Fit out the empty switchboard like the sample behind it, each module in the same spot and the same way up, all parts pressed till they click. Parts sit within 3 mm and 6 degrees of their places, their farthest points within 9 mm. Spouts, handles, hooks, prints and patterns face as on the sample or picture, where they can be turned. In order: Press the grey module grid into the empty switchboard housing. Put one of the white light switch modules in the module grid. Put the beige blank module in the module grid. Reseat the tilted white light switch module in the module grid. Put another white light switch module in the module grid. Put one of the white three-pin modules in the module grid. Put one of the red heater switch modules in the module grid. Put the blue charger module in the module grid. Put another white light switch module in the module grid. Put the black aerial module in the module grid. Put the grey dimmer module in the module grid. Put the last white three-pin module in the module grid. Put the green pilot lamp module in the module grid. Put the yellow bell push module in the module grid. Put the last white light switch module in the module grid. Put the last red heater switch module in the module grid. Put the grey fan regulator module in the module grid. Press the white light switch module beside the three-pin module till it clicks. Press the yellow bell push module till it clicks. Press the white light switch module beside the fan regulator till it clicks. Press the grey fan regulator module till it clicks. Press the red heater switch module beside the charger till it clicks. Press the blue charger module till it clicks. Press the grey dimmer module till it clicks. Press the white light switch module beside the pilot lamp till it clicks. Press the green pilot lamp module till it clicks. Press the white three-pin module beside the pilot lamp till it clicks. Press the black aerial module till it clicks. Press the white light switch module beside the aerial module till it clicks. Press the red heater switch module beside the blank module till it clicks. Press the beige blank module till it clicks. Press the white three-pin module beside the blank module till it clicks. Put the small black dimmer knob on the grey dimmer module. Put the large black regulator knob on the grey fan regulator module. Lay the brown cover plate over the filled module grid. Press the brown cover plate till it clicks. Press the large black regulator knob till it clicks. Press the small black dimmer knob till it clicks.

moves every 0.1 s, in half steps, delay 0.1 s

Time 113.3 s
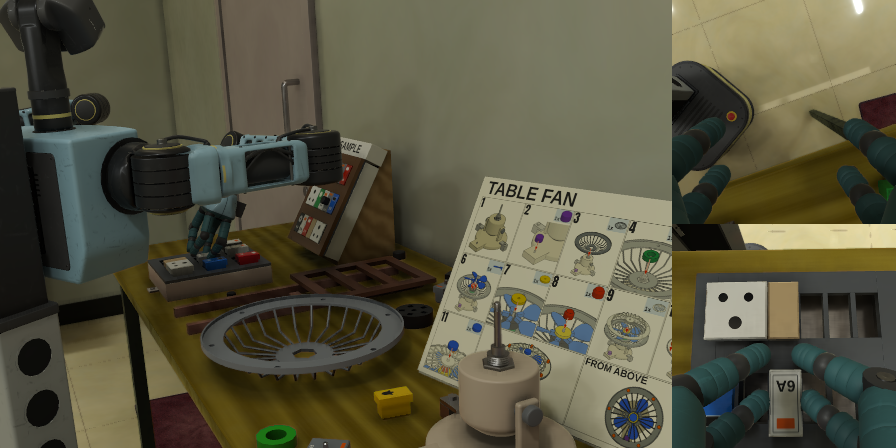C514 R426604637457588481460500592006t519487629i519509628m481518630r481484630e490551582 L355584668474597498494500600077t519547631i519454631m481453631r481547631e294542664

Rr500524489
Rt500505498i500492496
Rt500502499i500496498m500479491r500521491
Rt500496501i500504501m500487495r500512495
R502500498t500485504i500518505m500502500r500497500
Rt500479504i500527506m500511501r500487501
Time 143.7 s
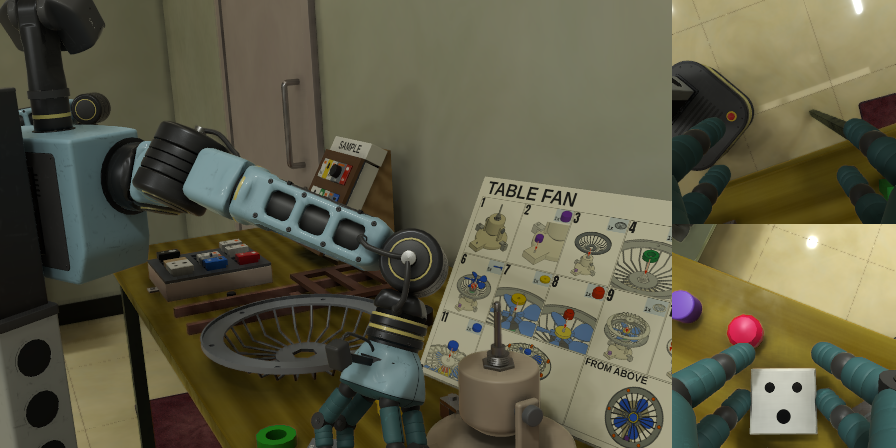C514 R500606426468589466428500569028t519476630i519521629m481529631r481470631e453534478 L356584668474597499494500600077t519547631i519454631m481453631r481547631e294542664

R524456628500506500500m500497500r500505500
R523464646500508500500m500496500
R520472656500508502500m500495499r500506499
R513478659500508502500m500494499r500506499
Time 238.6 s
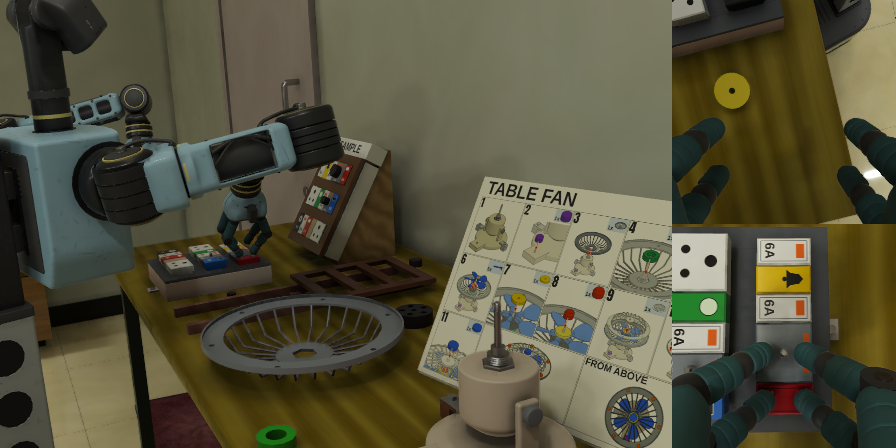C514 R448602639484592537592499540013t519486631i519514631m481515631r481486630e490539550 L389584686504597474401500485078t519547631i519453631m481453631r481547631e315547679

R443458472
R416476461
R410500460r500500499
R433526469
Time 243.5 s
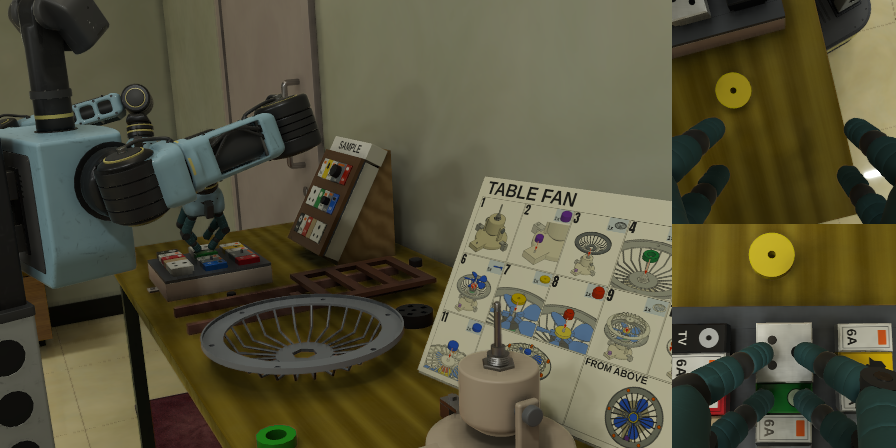C514 R425602648484591537592500540013t519486631i519514631m481515630r481485631e480537568 L389583686504597474401500485078t519547631i519453631m481453631r481547631e315547679

R500512500r500500501
R502486498
R497468506m500499502
R491458521r500500502e486482512
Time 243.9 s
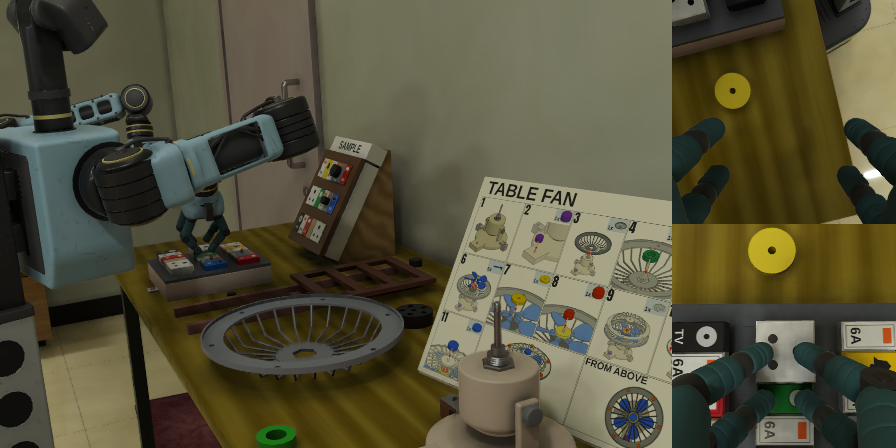C514 R425602648484592536592500540013t519486631i519514631m481515631r481486631e480536568 L389584686504597474401500485078t519547631i519453631m481453631r481547631e316547679

R482466532r500500501
R478490542m500500499
R481514538m500500499r500500499
R489532525
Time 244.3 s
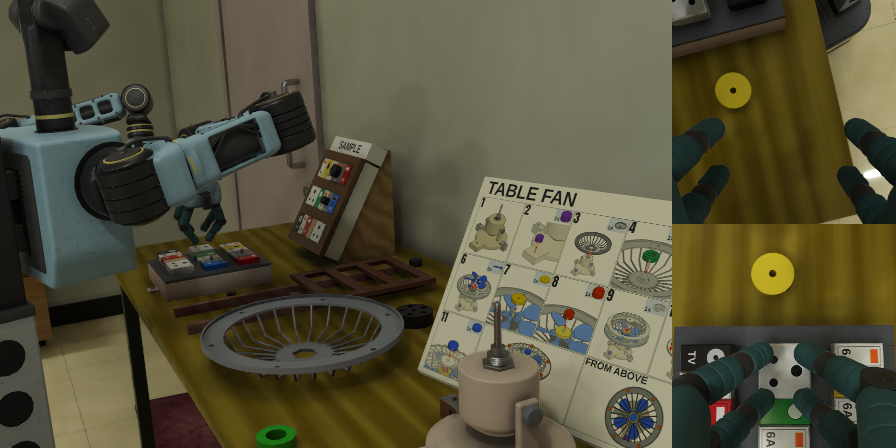C514 R423598654484592537592500540013t519486631i519514631m481514631r481485632e476536573 L389583686504597474401500485078t519547631i519453631m481453631r481547631e315547679

R495540509
R500542500
R501538496
R500536498r500500501
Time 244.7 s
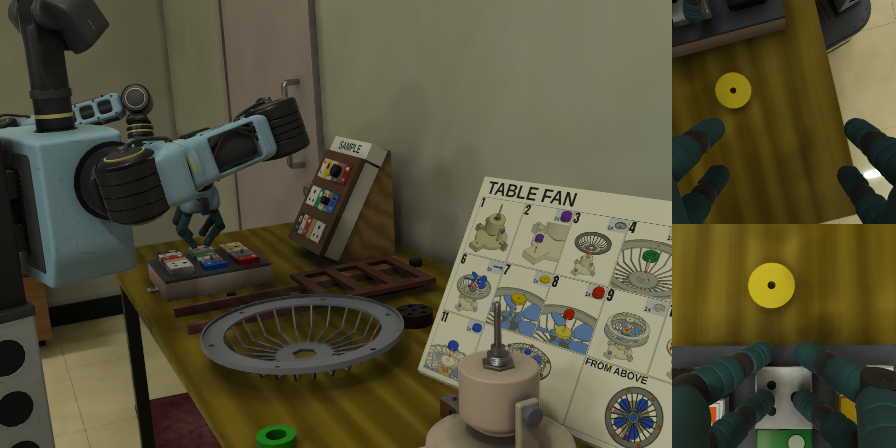C514 R422602656484591537592500540013t519486631i519514631m481514630r481486630e475538575 L389583686504597474401500485078t519547631i519453631m481453631r481547631e315547679

R500512500
R500486500m500500502e498488498
R484468496r500499502
R455458488m500501502r500499502
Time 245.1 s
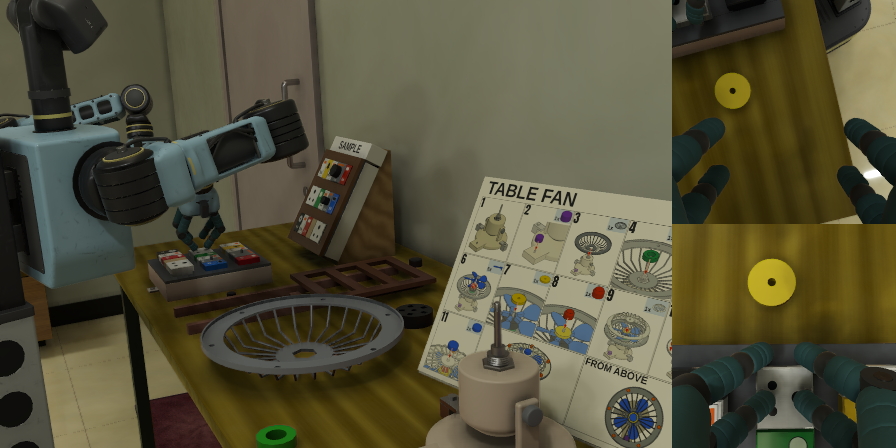C514 R422602657484592536592500540013t519486631i519514631m481514631r481486631e474537575 L389584686504597474401500485078t519547631i519453631m481453631r481547631e316547679

R424466478m500501500r500500501
R403488471m500500499r500501500
R414514477
R446532485r500500499
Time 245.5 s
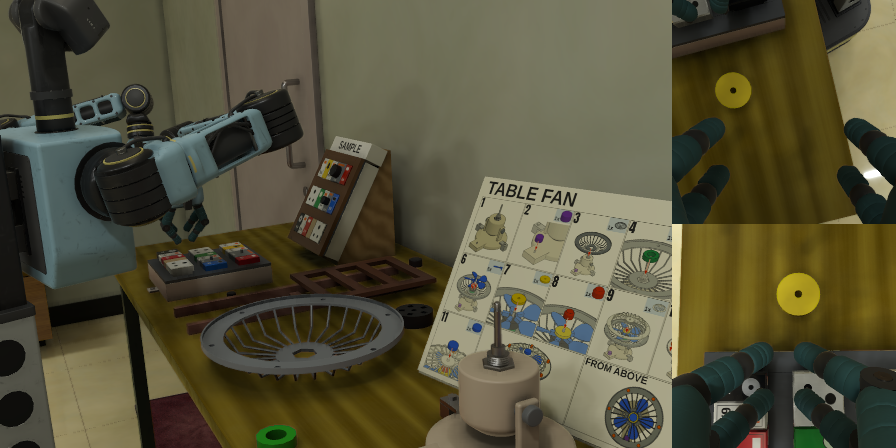C514 R410598654484591537592500540013t519486631i519514631m481515631r481485632e469534579 L389583686504597474401500485078t519547631i519453631m481453631r481547631e315547679

R477542493
R495542495e495510507
R499538494e495510507
hold
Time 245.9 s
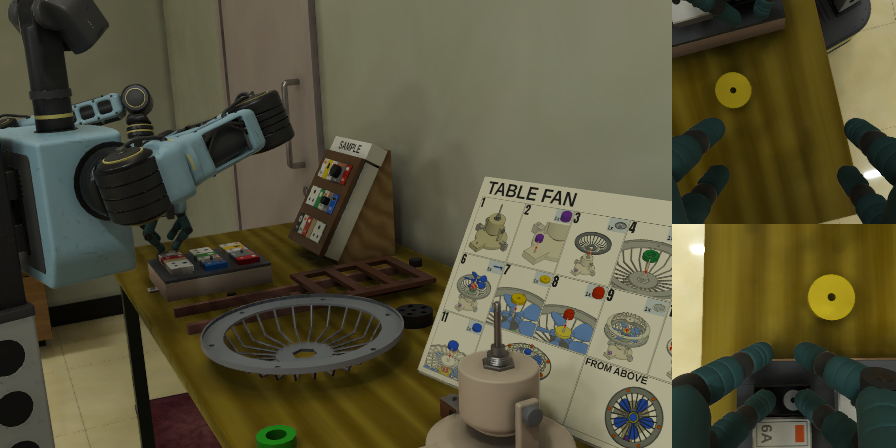C514 R405602653484591537592500540013t519486631i519514631m481516630r481487630e468535580 L389583686504597474401500485078t519547631i519453631m481453631r481547631e315546679

R501512496m500499501r500498502
R501486496m500498502
R503468492r500497503
R506458483
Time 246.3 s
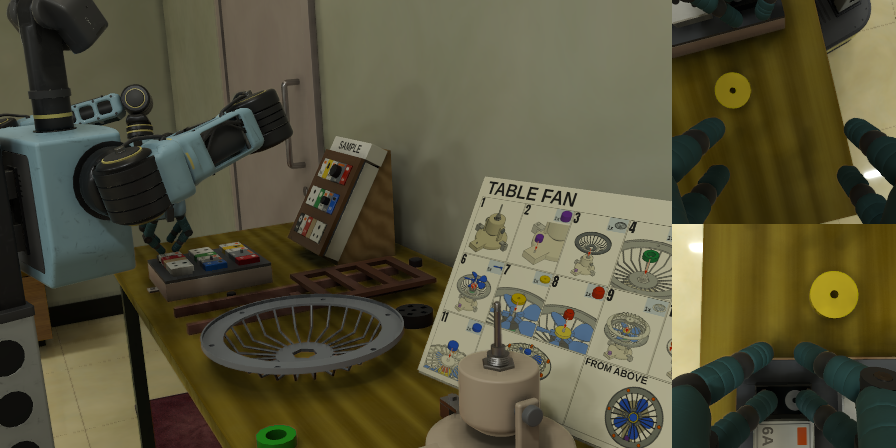C514 R405602653484592537592500540013t519486631i519514631m481515631r481486631e468534580 L389584686504596474401500485078t519547631i519453631m481453631r481547631e315547679

R510466471m500499500r500499500
R513490463r500501499
R512514469m500500499
R509532481
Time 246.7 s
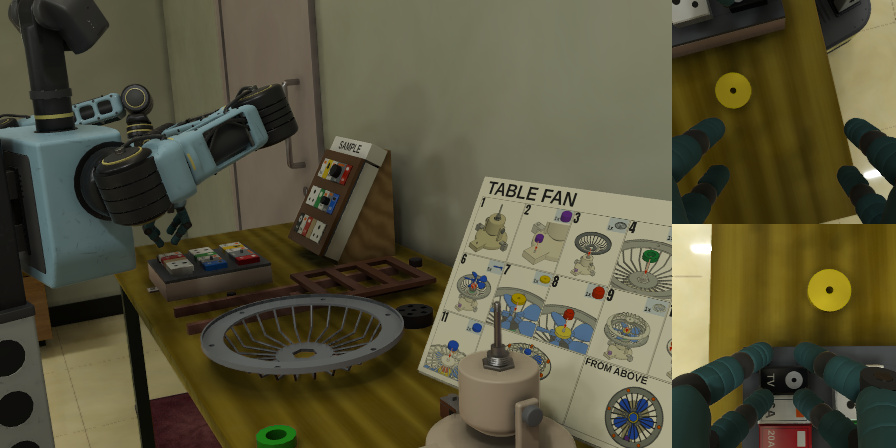C514 R407598648484591537592500540013t519486631i519514631m481514631r481485631e471532577 L389583686504597474401500485078t519547631i519453631m481453631r481547631e315547679

R505542491
R501542496e497514508
R501538496
Rm500500501
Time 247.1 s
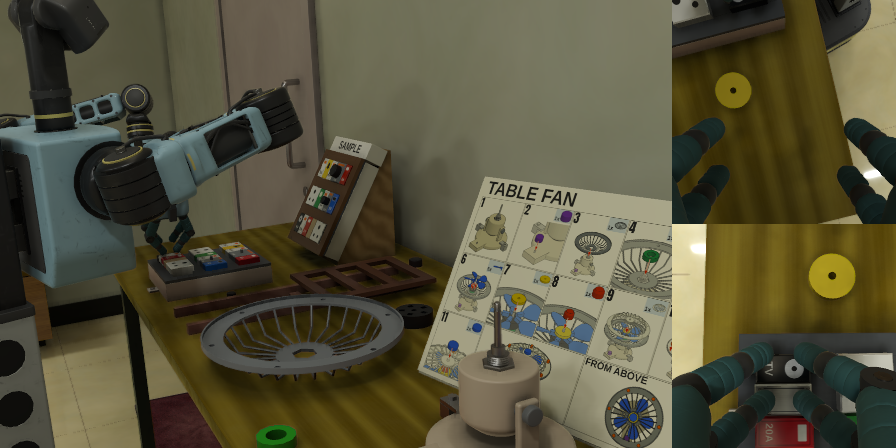C514 R407602647484591537592500540013t519486631i519514631m481515630r481486630e471534577 L389583686504597474401500485078t519547631i519453631m481453631r481547631e315546679

hold
Rm500500502r500499502
Rr500498502
hold
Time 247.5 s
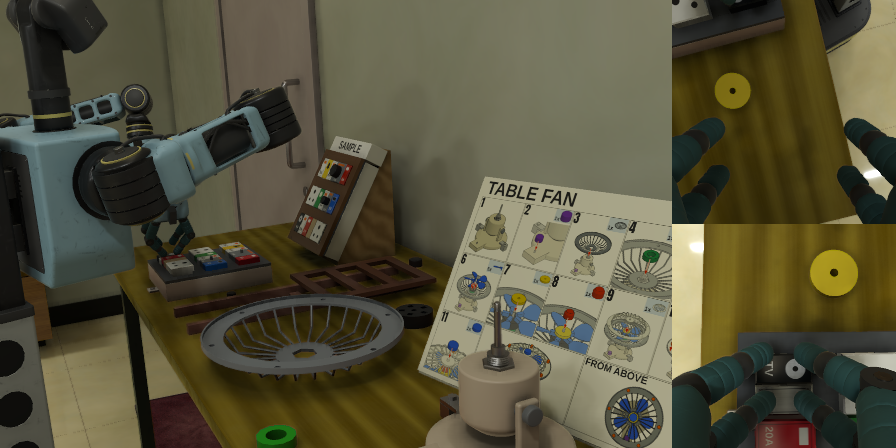C514 R407603647484591537592500540013t519486631i519514631m481514630r481486630e471534577 L389583686504597474401500485078t519547631i519453631m481453631r481547631e316546679

R500522498r500498503
R500500498m500500503
R503476496
R506464489
R507460477
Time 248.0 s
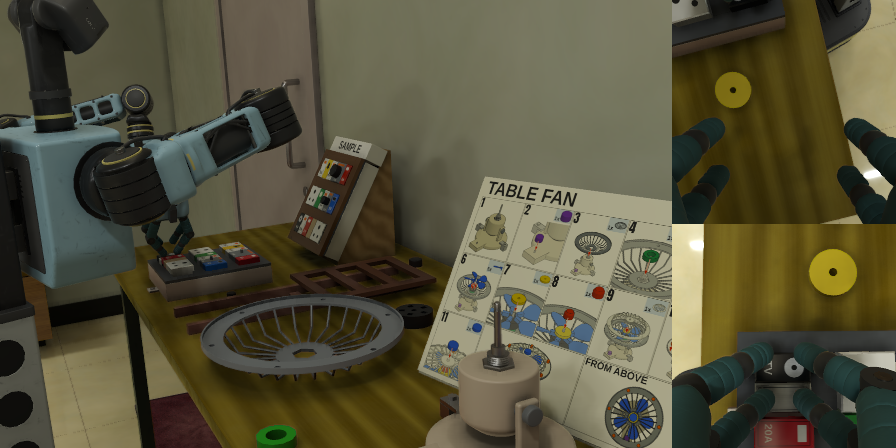C514 R408600647484592537592500540013t519486631i519514631m481514633r481485632e472533576 L389584687504596474401500485078t519547631i519453631m481453631r481547631e316547679

R510478467m500500499r500501499
R513502465
R509524475
R506538487m500500499e504508499
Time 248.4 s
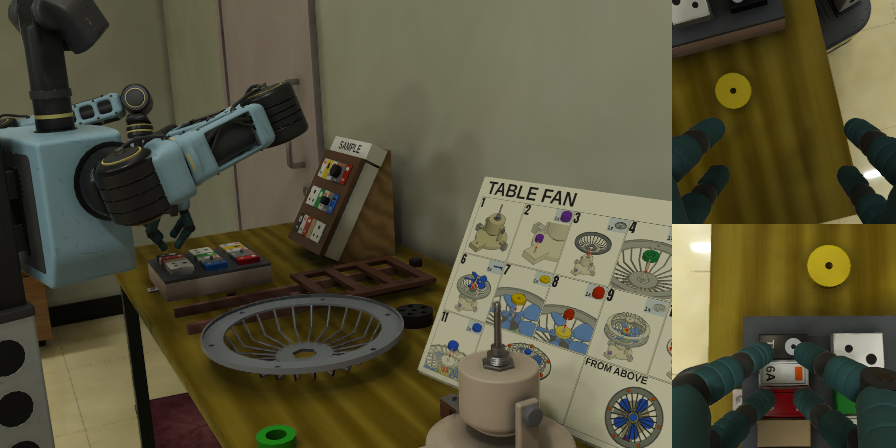C514 R410599642484591537592500540013t519486631i519514631m481514632r481486632e475532572 L389583686504597474401500485078t519547631i519453631m481453631r481547631e315547679

R501542494
R499538496
R501538496
R500524498
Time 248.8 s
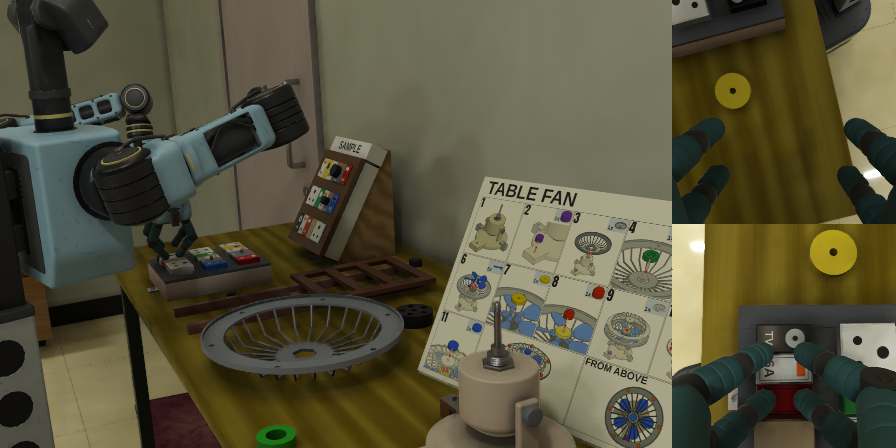C514 R409603641484591537592500540013t519486631i519514631m481513630r481488630e475532573 L389583686504597474401500485078t519547631i519453631m481453631r481547631e315547679

R502498500m500502502r500497502
R502474500m500504503r500495503
R505460493m500506503r500494503
R509458479m500503501
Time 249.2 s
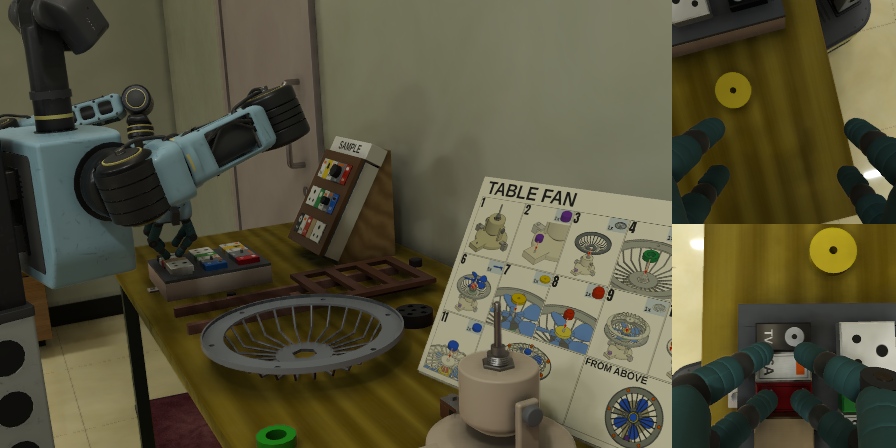C514 R410600641484592537592500540013t519486631i519514631m481514631r481486631e475532572 L389584687504596474401500485078t519547631i519453631m481453631r481547631e316547679

R510478467m500501500r500499500
R513502465r500501500
R509526475
R506538487e504510501
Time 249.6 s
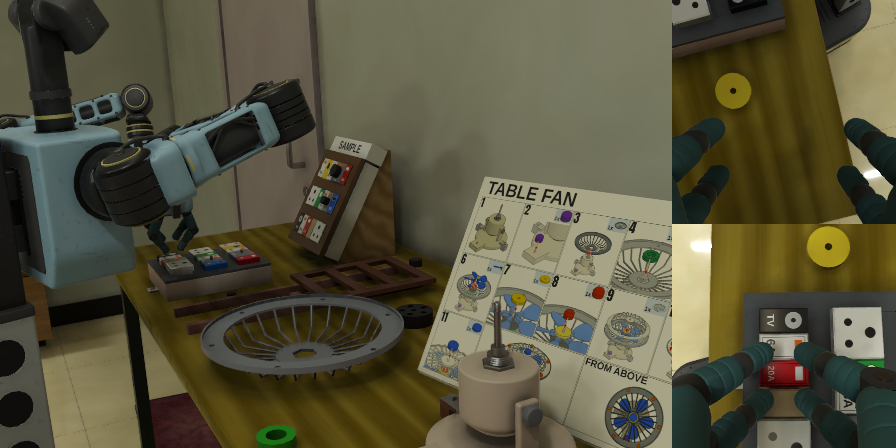C514 R412599637484591537592500540013t519486631i519514631m481515631r481485632e478531568 L389583686504597474401500485078t519547631i519453631m481453631r481547631e315547679

R501542492e499510506
R501538496
R501538494m500499500
R503524496r500499500
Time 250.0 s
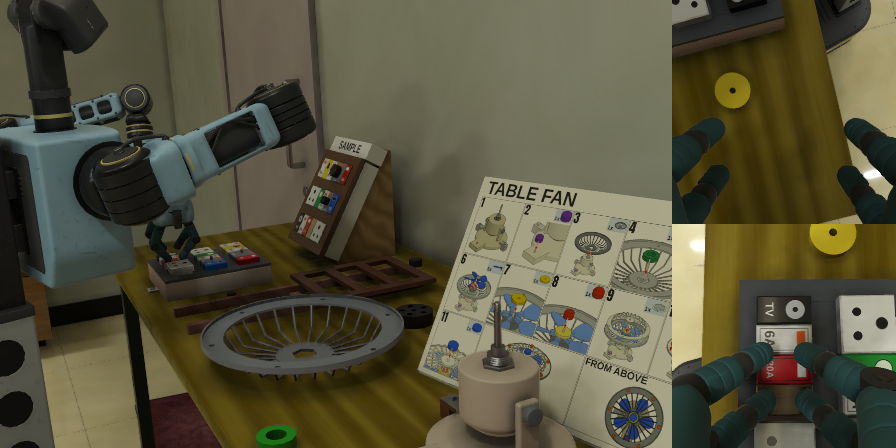C514 R412602636484591538592500540013t519486631i519514631m481516631r481486630e478531569 L389583686504597474401500485078t519547631i519453631m481453631r481547631e315547679

R503500496
R503476494
R509464481r500499501
R512458467
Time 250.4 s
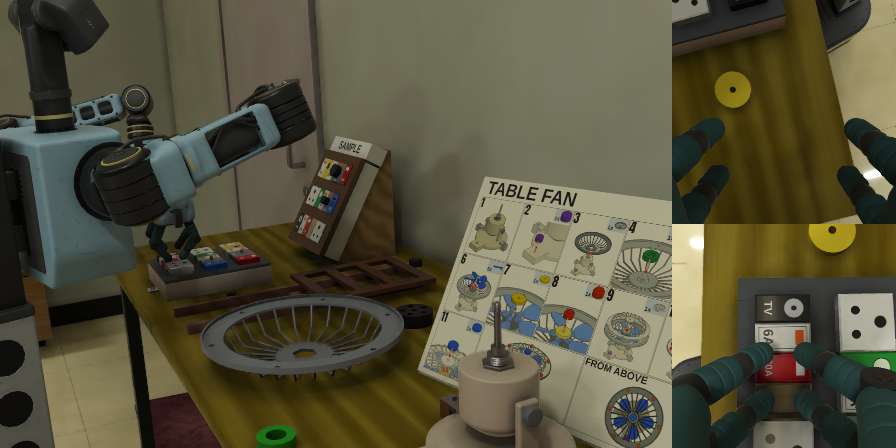C514 R413600636484592537592500540013t519486631i519514631m481514631r481485631e478531567 L389584687504596474401500485078t519547631i519453631m481453631r481547631e316547679

R516478454
R518502452
R515526464
R509540479e507510495
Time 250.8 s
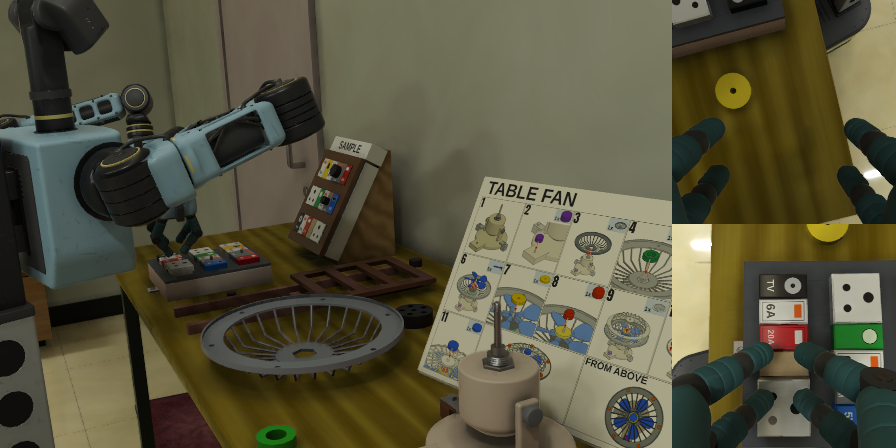C514 R415599629484591538592500540013t519486631i519514631m481514631r481485631e482530561 L389583686504597474401500485078t519547631i519453631m481453631r481547631e315547679

R503542490r500501500
R499538496
R499536496m500501501
R501528496
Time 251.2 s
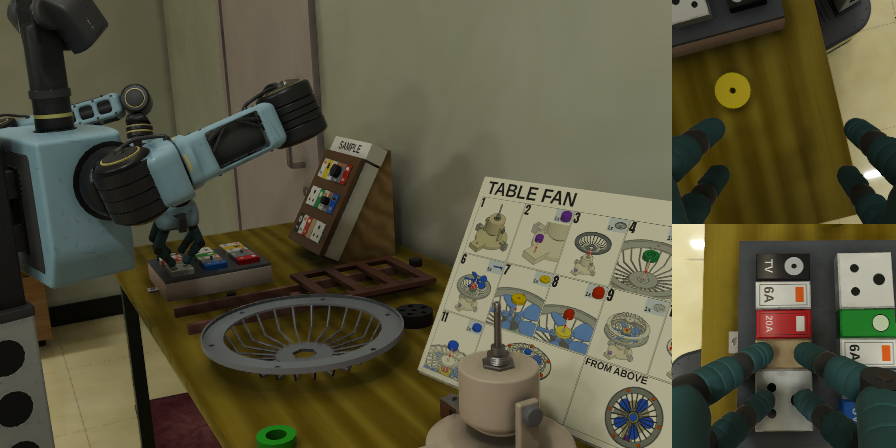C514 R416602628484591538592500540013t519486631i519514631m481515630r481486630e482531562 L389583686504597474401500485078t519547631i519453631m481453631r481547631e315546679

Rm500500501
Rr500499502
hold
Rm500499502
R503514496t500487500i500513500m500513502r500484502
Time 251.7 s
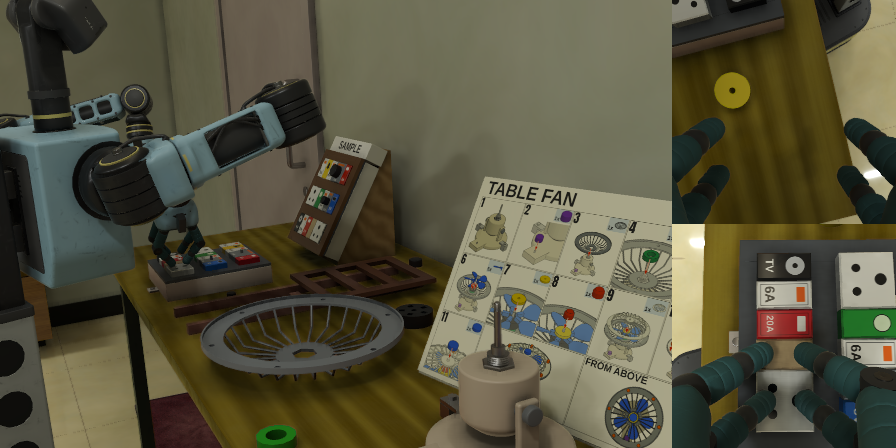C514 R415603628484591537592499540013t519486631i519514631m481515630r481486630e482531562 L389583686504597474401500485078t519547631i519453631m481453631r481547631e316546679

R503494496t500482500i500518500m500521502r500476502
R507476495m500525502r500472502
R513458490m500526501r500472501
R531458476504500503500m500508500r500493500
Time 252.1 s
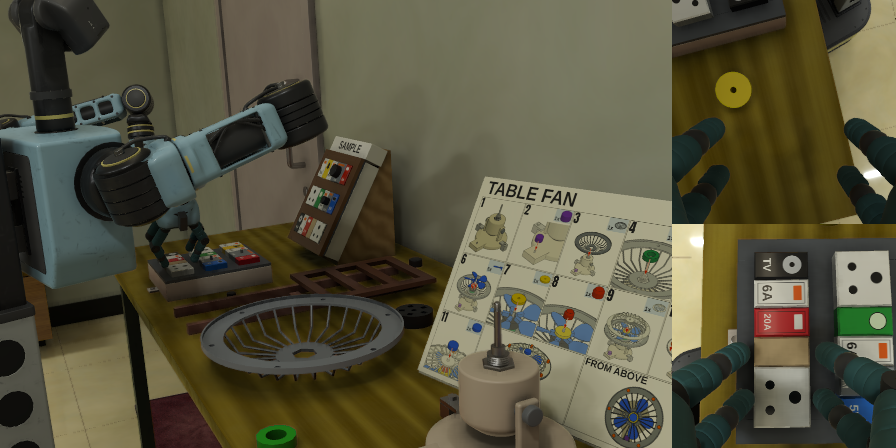C514 R417600627484592537592500540046t519468631i519531631m481536632r481463632e483530560 L390584686504597474401500485078t519547631i519453631m481453631r481547631e316547679

R562476458506500503500m500497499r500504499e538496412
R590504441508500503500r500508500
R606526433508500503500m500495500
R601542435508500503500m500497500
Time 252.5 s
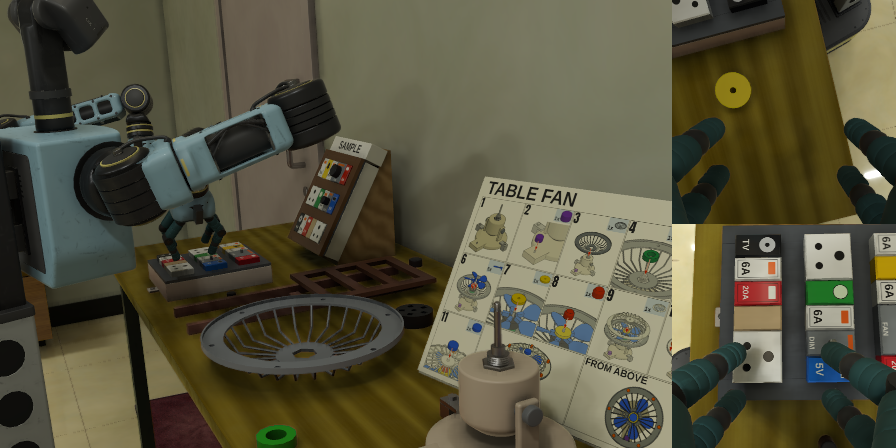C514 R429598620482590540592500540048t519468631i519532631m481534631r481466631e490531543 L389583686504597474401500485078t519547631i519453631m481453631r481547631e315547679

R586550443r500502500
R564554456504500501500
R540552471
R522540483e503518476
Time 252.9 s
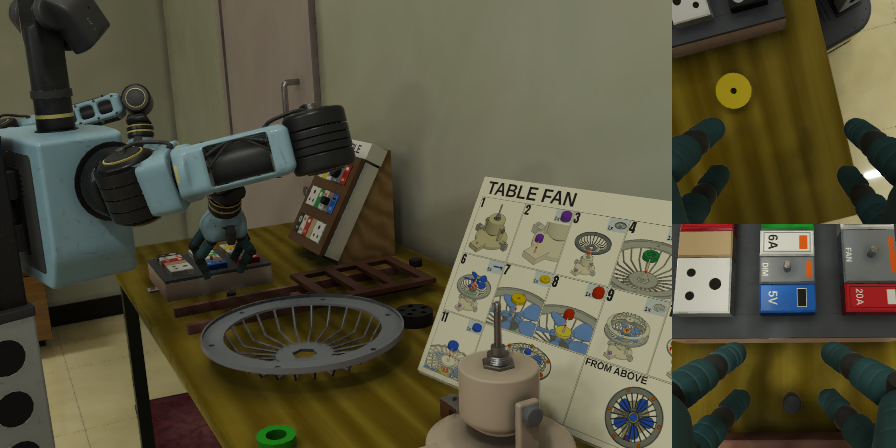C514 R441607612481588543591500540048t519468631i519532631m481533631r481468631e493539527 L389583686504597474401500485078t519547631i519453631m481453631r481547631e315547679

R509524491
hold
R500502498
hold
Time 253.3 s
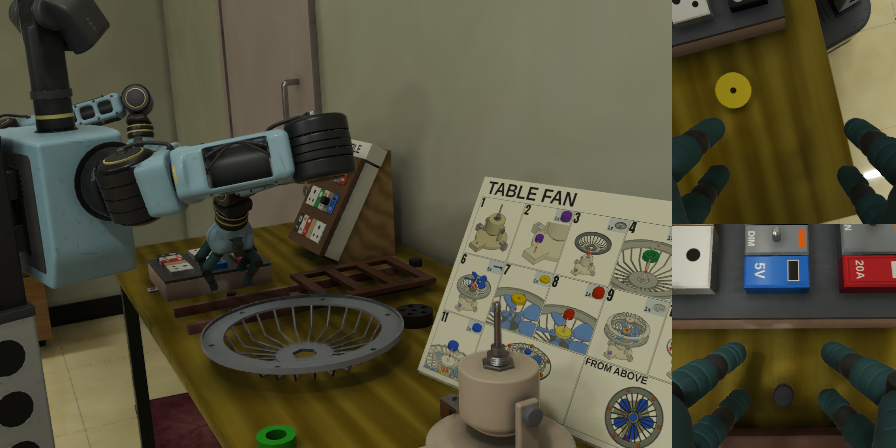C514 R443610611481588543592500540048t519468631i519532631m481532631r481468631e493540526 L389583686504597474401500485078t519547631i519453631m481453631r481547631e315547679

hold
R500514498t500512500i500488500m500488500r500512500
R499526496
R499532496t500513500i500488500m500488500r500513500
R499528496t500511500i500488500m500487500r500512500
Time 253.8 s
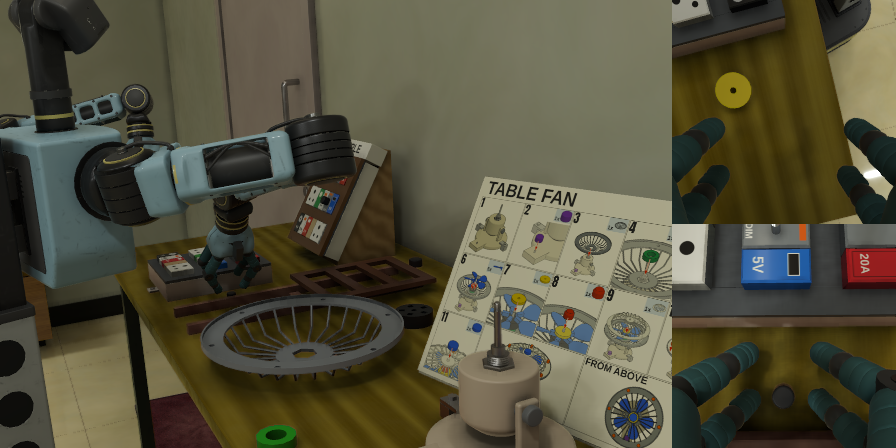C514 R443613611481588543591500540026t519479631i519522631m481522631r481478631e493541526 L389583686504597474401500485078t519547631i519453631m481453631r481547631e315547679

R501518496t500504499i500495499m500495499r500505499
Rt500505500i500496500m500496500r500505500
Rt500503499i500497499m500497499r500504499
Rt500506498i500492497m500492497r500508497
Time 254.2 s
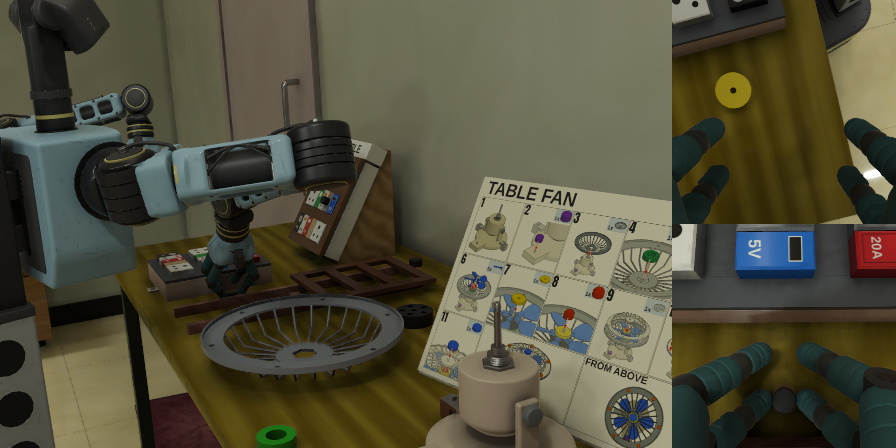C514 R443615611481588543592500540013t519486631i519515631m481516631r481485631e494543527 L389583686504597474401500485078t519547631i519453631m481453631r481547631e315547679

Rt500505498m500491497r500508497
R498496498r500508497
R498476498
R496452503i500499500
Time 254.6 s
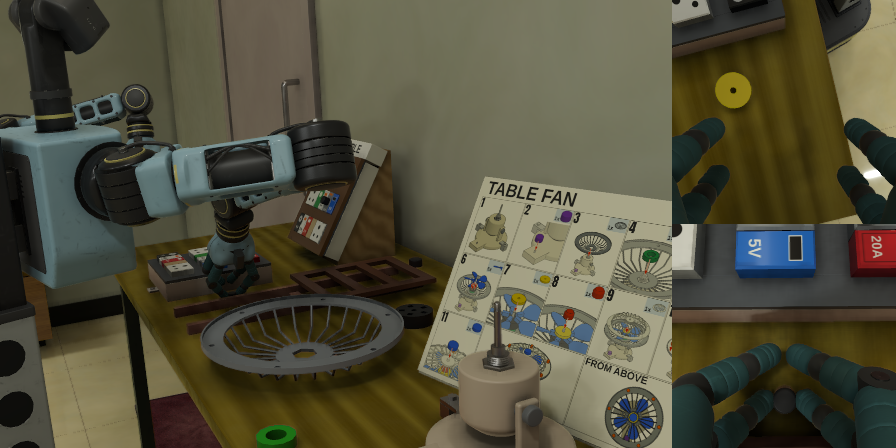C514 R443614611481588543592500540001t519491629i519509628m481515631r481486631e493542527 L389583686504597474401500485078t519547631i519453631m481453631r481547631e315547679

R486426526e495460522
R475412553e491450553
R461412582e484446589
R451422598e478454606
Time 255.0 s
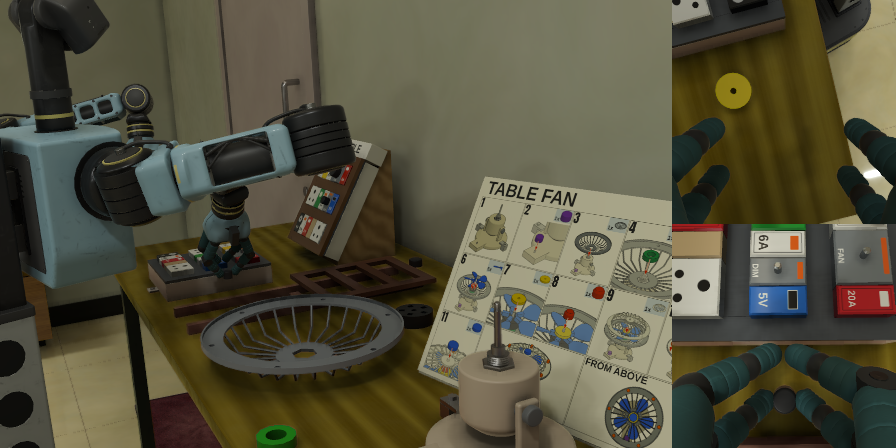C514 R440602618481588543592500540001t519491629i519508628m481515631r481486631e492535533 L389583686504597474401500485078t519547631i519453631m481453631r481547631e315547679

R449440600e472466609
R452458593e471480599
R465486568e476496576
R478508544e483506552
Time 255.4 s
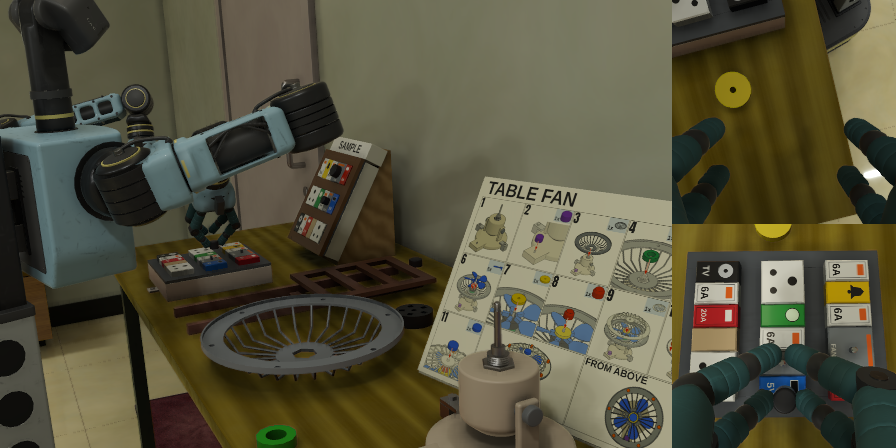C514 R432594634481589542592500540001t519491629i519508628m481515631r481486631e487530550 L389583686504597474401500485078t519547631i519453631m481453631r481547631e315547679

R489516521
R495510507
hold
hold
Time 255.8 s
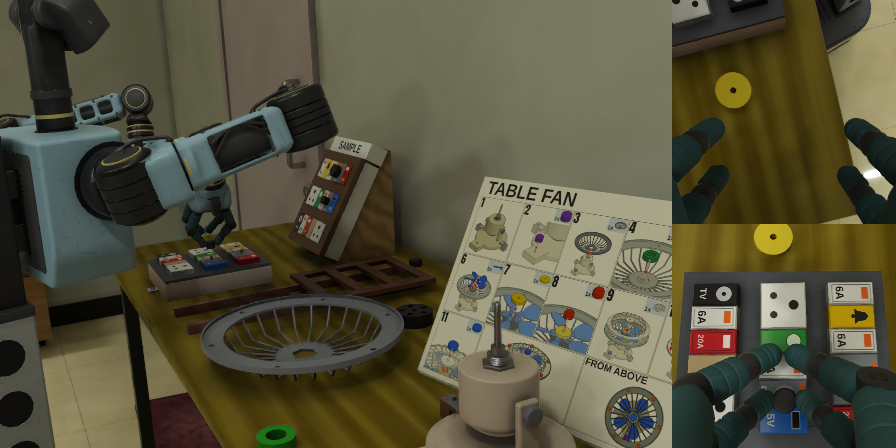C514 R430596637481588543592500540001t519491629i519508628m481515631r481486631e486531554 L389583686504597474401500485078t519547631i519453631m481453631r481547631e315547679

hold
R499508496
R499516494
R499520494
R501520496
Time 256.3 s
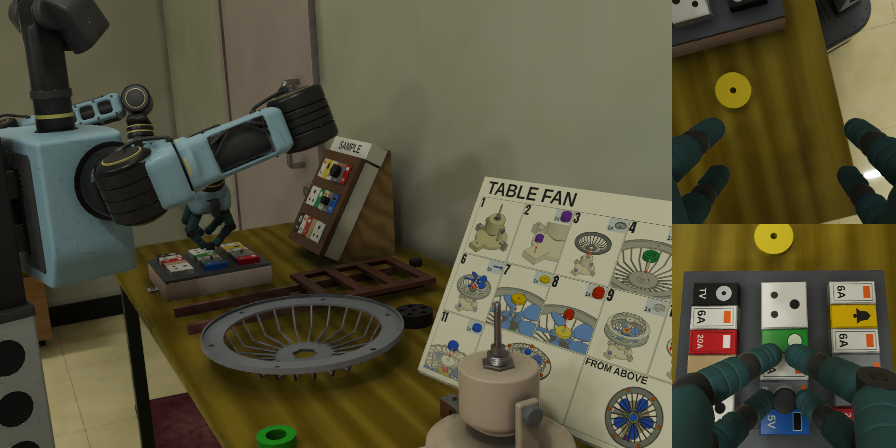C514 R430597637481588543592500540001t519491629i519508628m481515631r481486631e487532554 L389583686504597474401500485078t519547631i519453631m481453631r481547631e315547679

R500516498
R500514498
R500514498
R501514496
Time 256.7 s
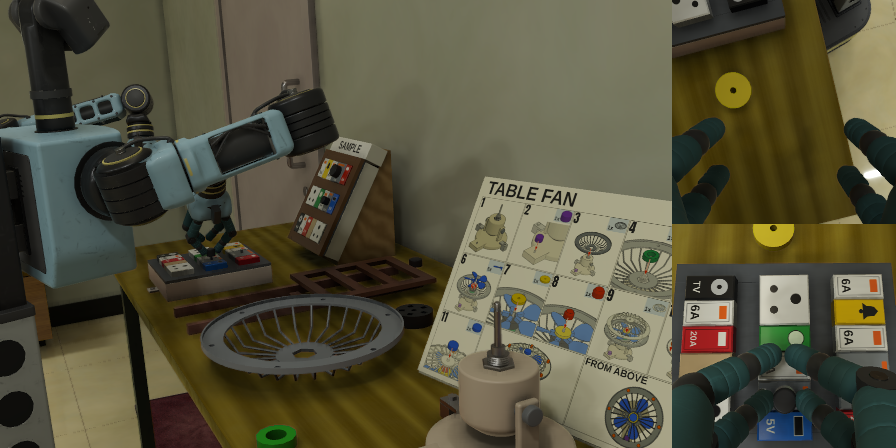C514 R430600637481588543591500540001t519491629i519508628m481515631r481486631e487534555 L389583686504597474401500485078t519547631i519453631m481453631r481547631e315547679

hold
hold
hold
Rt500499500
R498498498t500493501i500507502m500499499r500500499
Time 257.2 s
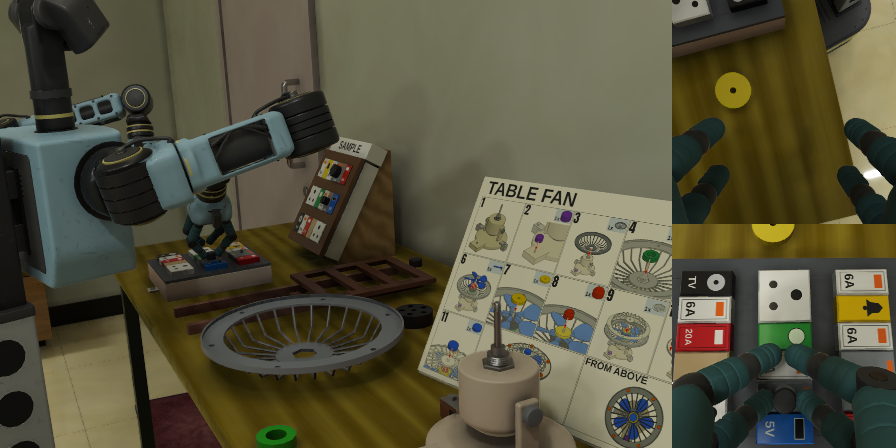C514 R430602637481588543592500540001t519491629i519508628m481515631r481486631e487534555 L389583686504597474401500485078t519547631i519453631m481453631r481547631e315547679

Rt500481502i500519503m500512500r500487500
R498496498t500475502i500527503m500521501r500479501
R500494498t500479500i500523501m500521500r500479500
R500488498t500488500m500514500
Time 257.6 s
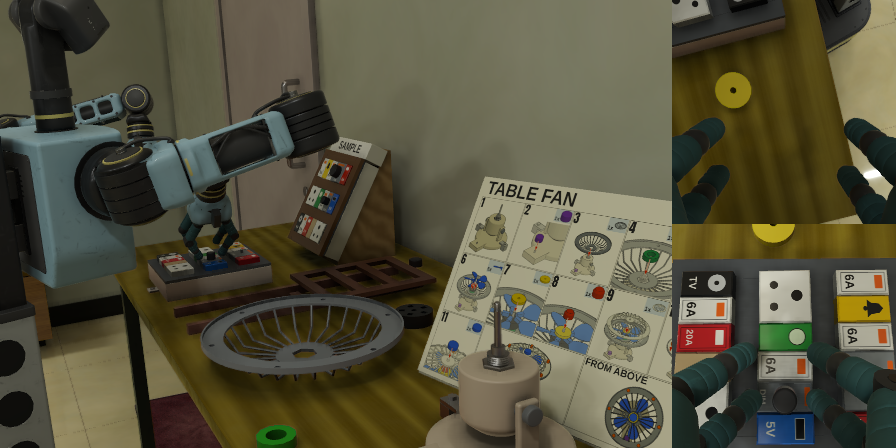C514 R430601637481588543592500540047t519467631i519531631m481531631r481469631e487534555 L389583686504597474401500485078t519547631i519453631m481453631r481547631e315547679

R506470497500502500500m500506500r500494500
R519452494500506500500m500502500r500498500
R560454488500518500500e512482453
R605468481500532500500e517486434
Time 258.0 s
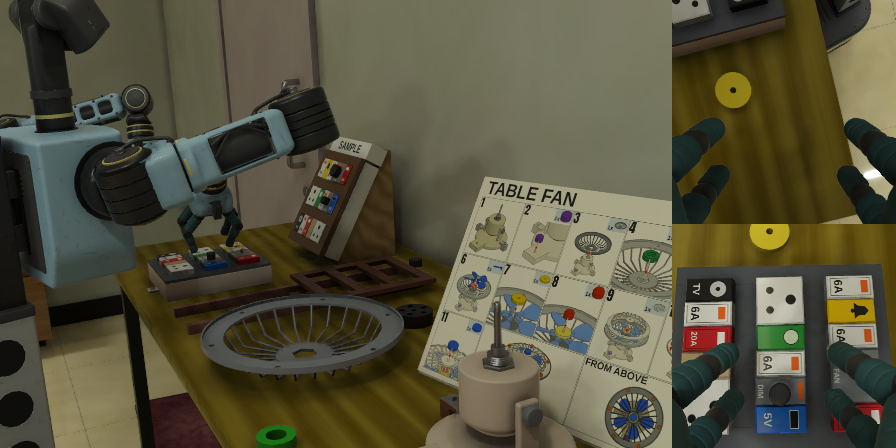C514 R434595636483588544593500537058t519463631i519537631m481537631r481463631e487532551 L389583686504597474401500485078t519547631i519453631m481453631r481547631e315547679

R642486478500544500500e521496420
R658498478500550500500e521506418
R664506483500550500500e515512431
R665512487500552500500e511514445
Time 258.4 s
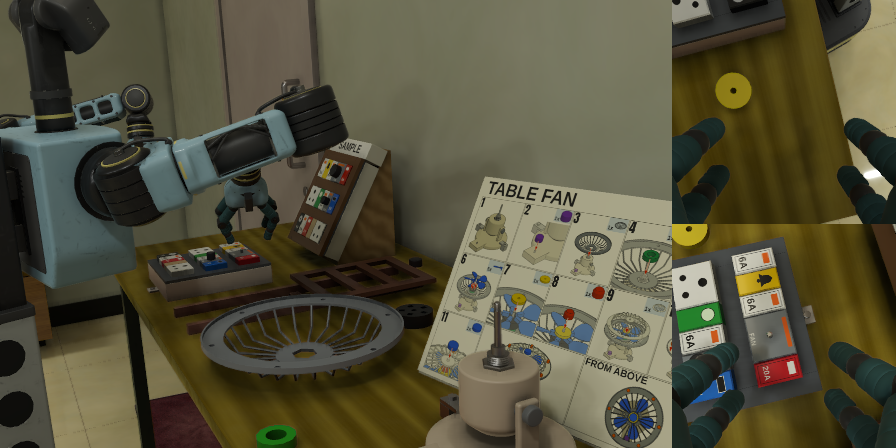C514 R458594633494588547599500512058t519463631i519537631m481537631r481463631e491532538 L389583686504597474401500485078t519547631i519453631m481453631r481547631e315547679

R666516495500552500500e506512467
R667518502500554498500
R666520512500552498500
R665522520500552498500
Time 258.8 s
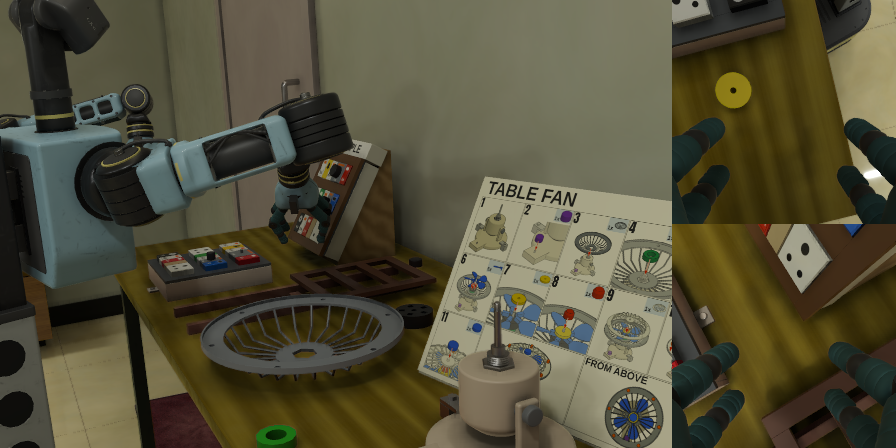C514 R486597634507588546598501482058t519463631i519537631m481537631r481463631e492534533 L389583686504597474401500485078t519547631i519453631m481453631r481547631e315547679

R662524529500552498500
R661524537500554498500e496522564
R658528545500552498500e489524583
R653530550500552498500
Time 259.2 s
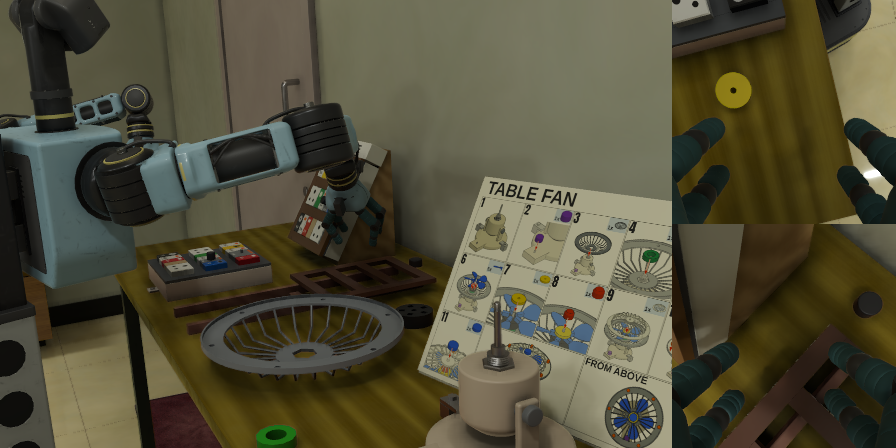C514 R513601640520589541589501454058t519463631i519537631m481537631r481463631e492538542 L389583686504597474401500485078t519547631i519453631m481453631r481547631e315547679

R639532548501546496500
R619532544501540496500
R588536534501530496500
R557536524503522496500
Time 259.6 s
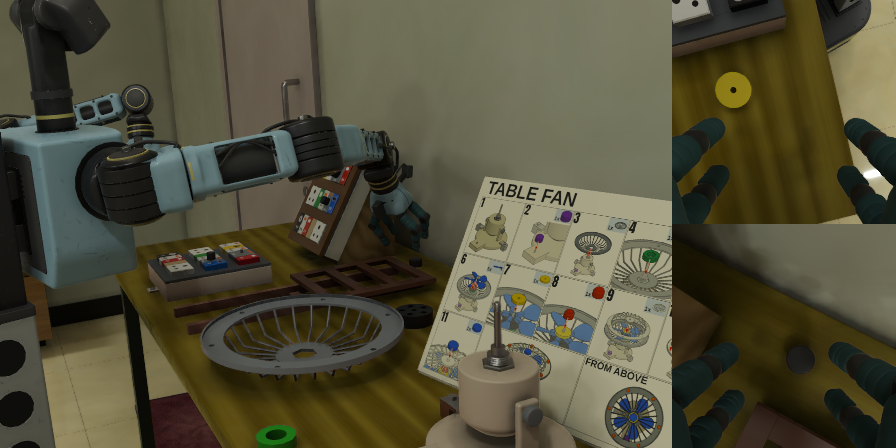C514 R535607647529589535576501435058t519463631i519537631m481537631r481463631e487546559 L389583686504597474401500485078t519547631i519453631m481453631r481547631e315547679

R531528512
hold
hold
hold
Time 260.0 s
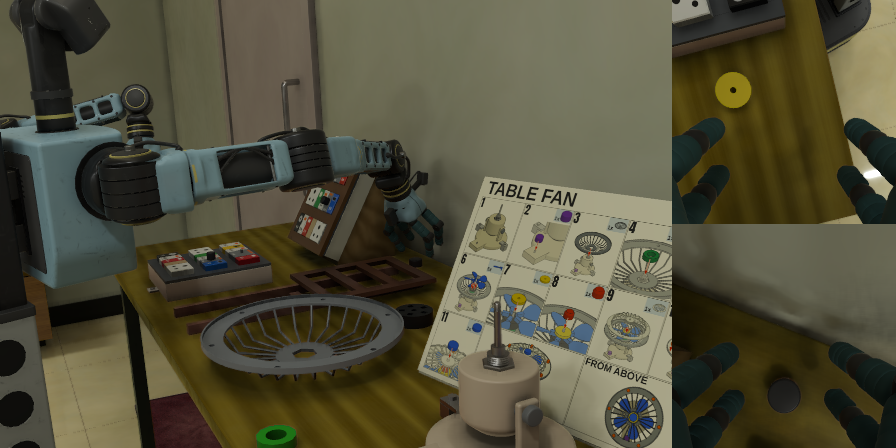C514 R539610649532588534572500431058t519463631i519537631m481537631r481463631e484550564 L389583686504597474401500485078t519547631i519453631m481453631r481547631e315547679

hold
hold
hold
R499510496t500512500i500488500m500488500r500512500
R497522496
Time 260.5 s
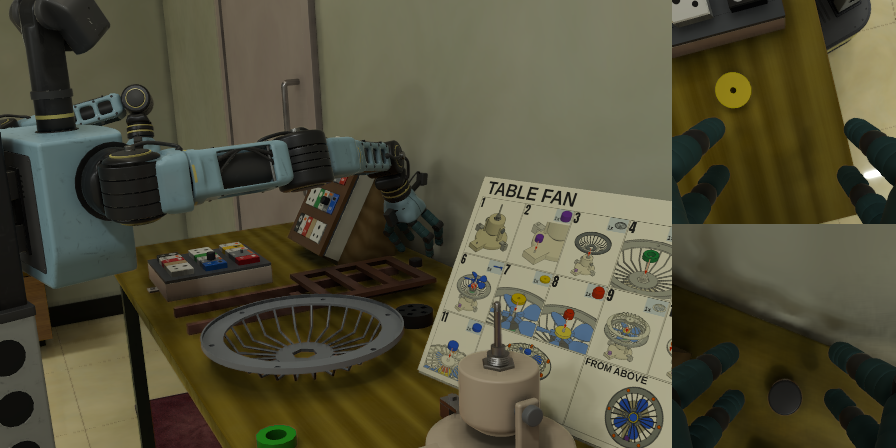C514 R539610649532588534572500431054t519465631i519536631m481535631r481465631e484550564 L389583686504597474401500485078t519547631i519453631m481453631r481547631e315547679

R499528496t500512500i500488500m500488500r500512500
R499524496t500511500i500488500m500488500r500512500
R499514496500500500500t500503499i500496499m500495499r500505499
Rt500506498i500491498m500491498r500509498
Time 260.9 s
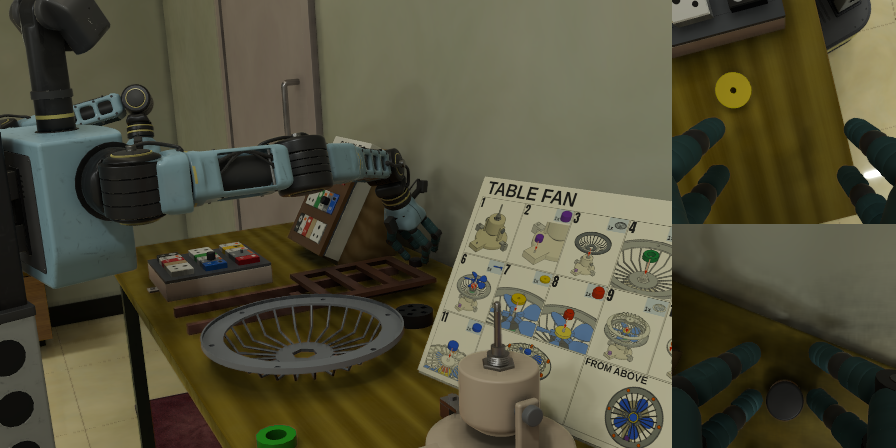C514 R539615649532588534572500431026t519479631i519522631m481521631r481479631e484552564 L389583686504597474401500485078t519547631i519453631m481453631r481547631e315547679

R499502496t500502500i500499500m500498500r500502500
Rt500505499i500494499m500493498r500506498
Rt500504499i500494499m500491498r500508498
R498496498t500504499
